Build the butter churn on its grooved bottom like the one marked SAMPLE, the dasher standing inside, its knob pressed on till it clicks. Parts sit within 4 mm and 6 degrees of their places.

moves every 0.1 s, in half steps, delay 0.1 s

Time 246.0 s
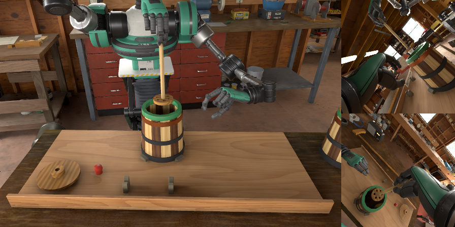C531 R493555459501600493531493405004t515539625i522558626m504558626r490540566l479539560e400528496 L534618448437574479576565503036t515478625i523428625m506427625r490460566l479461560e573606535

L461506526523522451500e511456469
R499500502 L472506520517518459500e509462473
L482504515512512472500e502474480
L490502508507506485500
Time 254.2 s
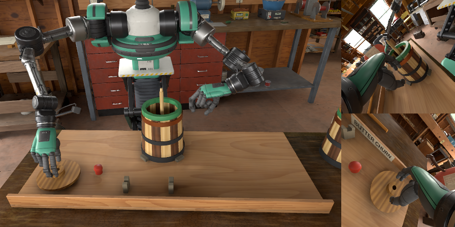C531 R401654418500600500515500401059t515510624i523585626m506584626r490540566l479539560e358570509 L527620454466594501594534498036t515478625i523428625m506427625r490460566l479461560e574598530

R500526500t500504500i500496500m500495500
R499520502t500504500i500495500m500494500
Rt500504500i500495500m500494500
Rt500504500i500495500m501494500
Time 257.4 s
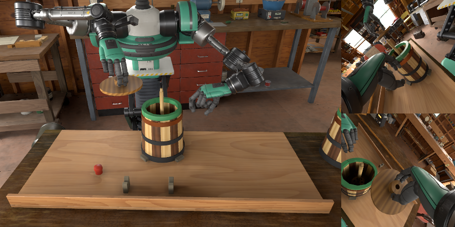C531 R460587453500600499539499408035t515520624i524571625m506569625r490542556l478542551e368544504 L527620454466594501594534497036t515478625i523428625m506427625r490460566l479461560e574599530

R510500506
hold
hold
R500498500t502526493i498486496r500501500
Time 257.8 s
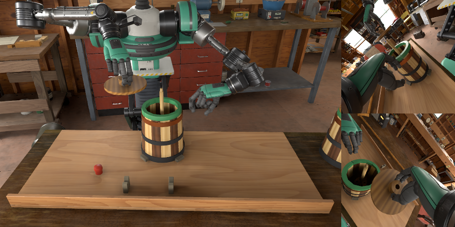C531 R461587454499600499540499409035t515520624i524571625m506569625r490542556l478542551e369544503 L527620454466594501594534498036t515478625i523428625m506427625r490460566l479461560e574599530

hold
hold
R523498504
R549498508
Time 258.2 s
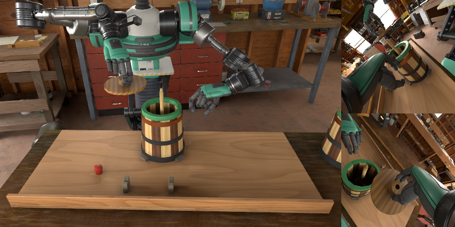C531 R462587454500600499540499408035t515519624i524571625m506569625r490543556l478542551e370544502 L527620454466594501594534497036t515478625i523428625m506427625r490460566l479461560e574599530

R575500510
R589500511499500502500e574474465
R597500514
R594498514
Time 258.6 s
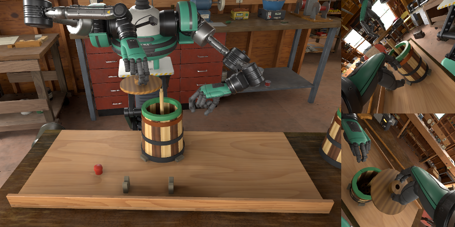C531 R479587456499600499540500409035t515519624i524571625m506569625r490543556l478542551e385539495 L527620454466594501594534498036t515478625i523428625m506427625r490460566l479461560e574599530

R576500513
R557504511
R529512506498500499500
R511518502
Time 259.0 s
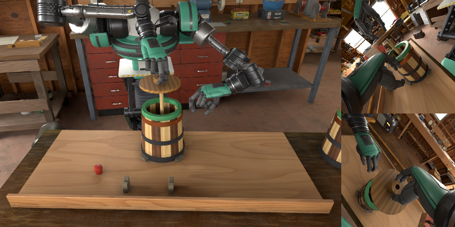C531 R491588458498600499540500409035t515519624i524571625m506569625r490543556l478542551e395539492 L527620454466594501594534497036t515478625i523428625m506427625r490460566l479461560e574599530

R500520500
R499518502
R497512501
hold
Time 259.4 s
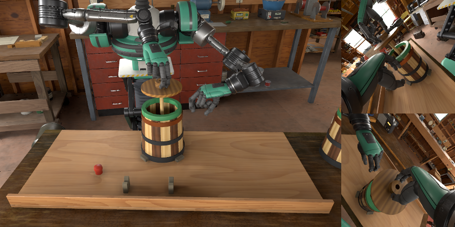C531 R492593458499600498540499409035t515519624i524571625m506569625r490543556l478542551e396540491 L527620454466594501594534498036t515478625i523428625m506427625r490460566l479461560e574599530

hold
hold
R500500500e501492503
R500502500499500502500
R502504501
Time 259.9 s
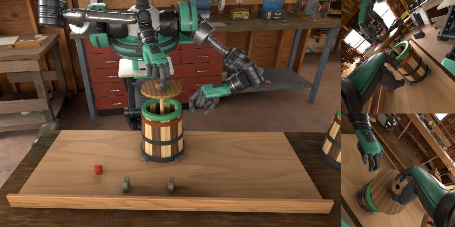C531 R491593458499600498540499409035t515519624i524571625m506569625r490543556l478542551e396540491 L527620454466594501594534498036t515478625i523428625m506427625r490460566l479461560e574599530

R501508503
R499510502
R497510501
R498506499
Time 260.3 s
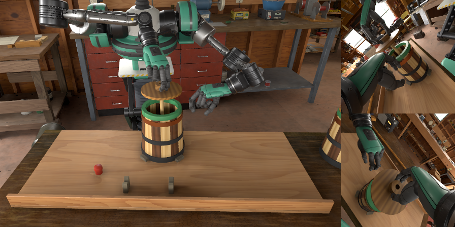C531 R492595458498600498540499409035t515519624i524571625m506569625r490543556l478542551e397540491 L527620454466594501594534498036t515478625i523428625m506427625r490460566l479461560e574599530

R500502500
hold
hold
R500516500
R498536499498500499500
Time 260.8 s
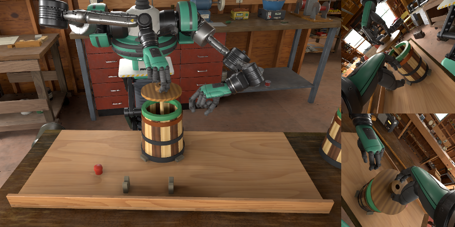C531 R492596458498600498540499409035t515519624i524571625m506569625r490543556l478542551e397541491 L527620454466594501594534498036t515478625i523428625m506427625r490460566l479461560e574599530

R498550499496500500500
R498548499
R501538503497500501500
R501526503
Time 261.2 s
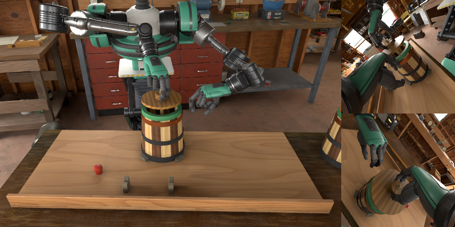C531 R491606457498600496540497409035t515519624i524571625m506569625r490543556l478542551e397545489 L527620454466594501594534498036t515478625i523428625m506427625r490460566l479461560e574599530

R500514500
R500508500t501526493i497486496m501487495e502496501
R499502502
R499500506
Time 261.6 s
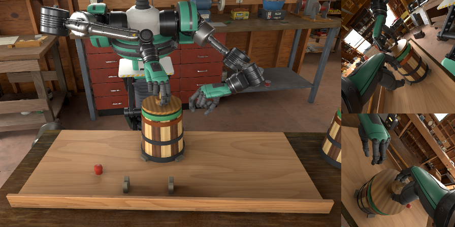C531 R492609458498600495540496409035t515519624i523570625m507569625r490543556l478542551e397545489 L527620454466594501594534498036t515478625i523428625m506427625r490460566l479461560e574599529

R500502504
R500504500503500499500
R499506497504500500500
R499506497504500500500
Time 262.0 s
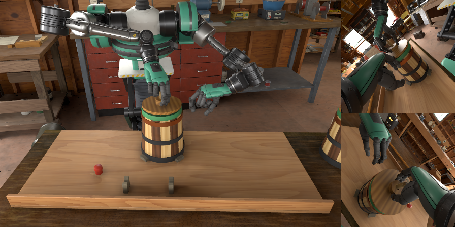C531 R491610458498600496540497409035t515519624i523570625m507569625r490543556l478542551e397546489 L527620454466594501594534497036t515478625i523428625m506427625r490460566l479461560e574599529

R499504497
hold
hold
Rt501514498i499493499m500493498
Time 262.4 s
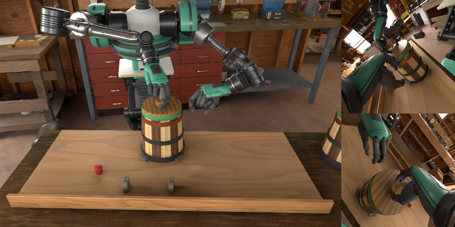C531 R491610457498600498540499409038t515517625i523571625m507569625r490543556l478542551e397547489 L527620454466594501594534498036t515478625i523428625m506427625r490460566l479461560e574599530

Rt500499500i500499500m500499500
Ri500501500m500501500
R499500502t500499500i500502500m500502500
R501498503t500499500i500502500m500502500
R500494500t500498500i500503500m500503500
R500478500t500493500i500508500m500511500r500499502l500499503
R500462500t500495500r500498506
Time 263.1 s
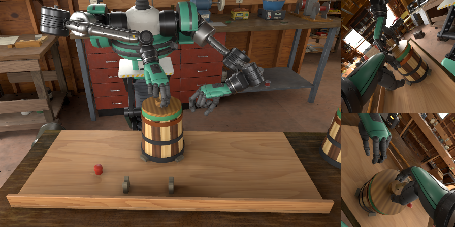C531 R491610458498600498540499409043t515515624i523574625m507573625r490543556l478542551e397546489 L527620454466594501594534498036t515478625i523428625m506427625r490460566l479461560e574599529

R502450501t500498500i501505500m499506500r500499505l501498506
R498446499l500499504
R486438492r500500502l500500503e486474512
R467436480501502498500r500500502l500500502e471474518
